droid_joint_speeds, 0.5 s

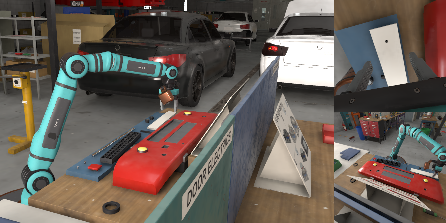R joints -58 16 85 1 76 144, 465 655 61, 0 4 -100, 100 7 0, 75. Camera 1330 -1112 619, -43 86 -28, 89 45 2

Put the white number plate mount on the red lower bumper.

[0.11, -0.15, 0.31, 0.01, -0.15, -0.12, 0.32]
